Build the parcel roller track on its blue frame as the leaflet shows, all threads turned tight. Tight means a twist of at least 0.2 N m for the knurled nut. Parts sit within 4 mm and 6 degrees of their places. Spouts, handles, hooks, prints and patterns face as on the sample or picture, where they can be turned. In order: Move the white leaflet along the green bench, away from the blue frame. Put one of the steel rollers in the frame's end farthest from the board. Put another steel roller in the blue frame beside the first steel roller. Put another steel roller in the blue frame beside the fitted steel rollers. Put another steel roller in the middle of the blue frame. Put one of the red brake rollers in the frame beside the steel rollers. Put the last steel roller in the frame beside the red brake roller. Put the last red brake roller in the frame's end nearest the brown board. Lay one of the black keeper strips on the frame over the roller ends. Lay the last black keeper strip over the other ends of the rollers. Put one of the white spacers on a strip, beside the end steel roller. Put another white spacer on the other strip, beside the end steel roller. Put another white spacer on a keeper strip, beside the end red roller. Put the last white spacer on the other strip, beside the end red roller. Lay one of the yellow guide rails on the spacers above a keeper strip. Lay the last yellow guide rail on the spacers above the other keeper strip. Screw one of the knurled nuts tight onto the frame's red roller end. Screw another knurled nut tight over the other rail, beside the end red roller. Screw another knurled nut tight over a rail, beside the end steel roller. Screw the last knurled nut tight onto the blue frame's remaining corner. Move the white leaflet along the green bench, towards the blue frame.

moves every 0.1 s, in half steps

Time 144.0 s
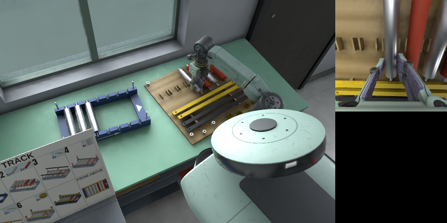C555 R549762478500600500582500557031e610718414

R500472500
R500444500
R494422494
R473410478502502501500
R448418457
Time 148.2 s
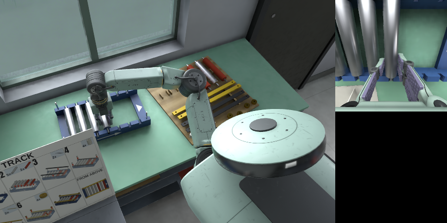C555 R446758419500600500592500539031e535708432

R500508500500500500510
R500504500500500500504
hold
hold
hold
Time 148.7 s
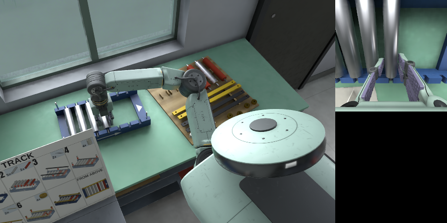C555 R446760419500600500592500539035e535708432

hold
hold
R500490500
R500474500
R502450501
R510430506500500500504
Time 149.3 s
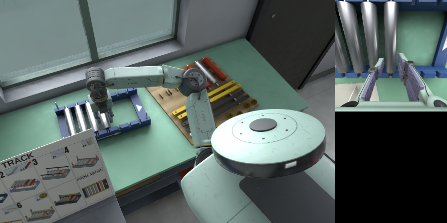C555 R446753420500600500592500539035e535706431

R537426521500498500500
R565438539500496500500
R588460552500494500500
R598478558
R601496557500496500500
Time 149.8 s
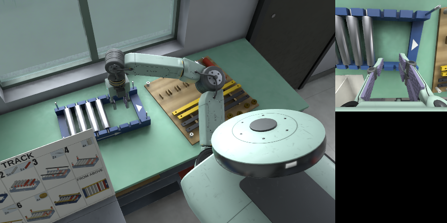C555 R465741431499600500591500541039e551701431

R598502558500494500500e591522505
R602504560
R598504558499496497500
R602504560499494497500
R598504558500494500500
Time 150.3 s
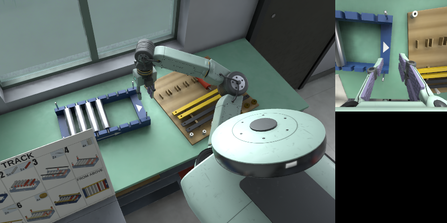C555 R488742444500600500589500545039e574707430

R602504560500494500500
R598504558
R600504559501496498500e567496467
R598504558501494498500e561492465
R600502559501494498500
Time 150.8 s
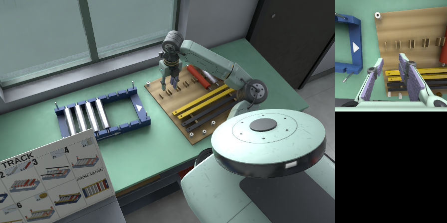C555 R514743459499600500587500549039e593709423

R600504559500494500500
R600504559500496500500e543500472
R600504559501496498500e537486466
R600504559501496498500e532492472
R600510559501496498500
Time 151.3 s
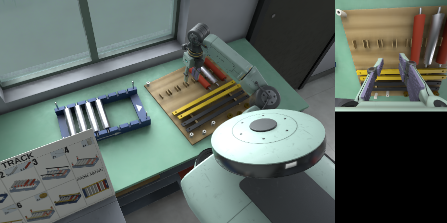C555 R542744476499600500584501554039e604710416

R593518555501496498500
R583526549501494498500
R562536537
R541542525
R519536511
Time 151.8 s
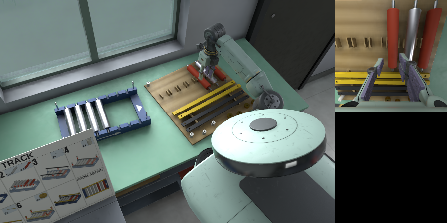C555 R558751485500600500583500556039e608715414

R507524504e507498492
R500512500
hold
hold
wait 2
R498508499
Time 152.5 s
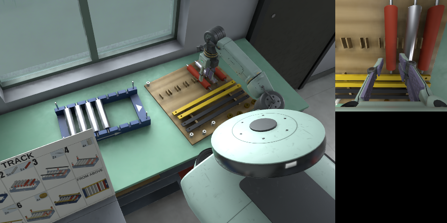C555 R559754486500600500583500556039e609715413

R499520497
R501530498
R503534499
R500530500
R500522500
